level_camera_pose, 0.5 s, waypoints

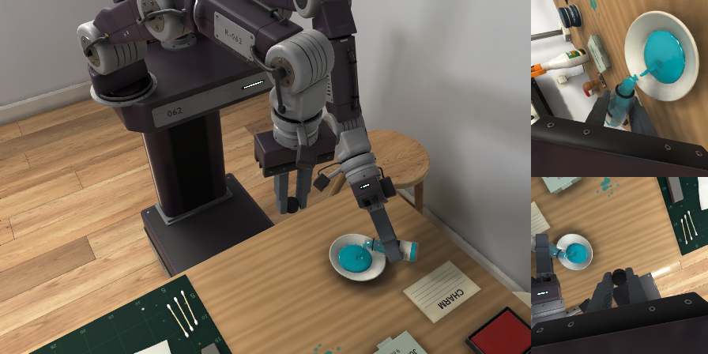R 43 543 487, 0 100 0, -94 0 -34, 23. L 237 663 466, 33 50 -80, 33 73 60, 32. Camera 727, 0 71 71, 100 0 0
R511636372500600500406500466023 L559666367533550420533573560032

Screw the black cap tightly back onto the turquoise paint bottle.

R511636372500600500406500466000 L559666367533550420533573559023
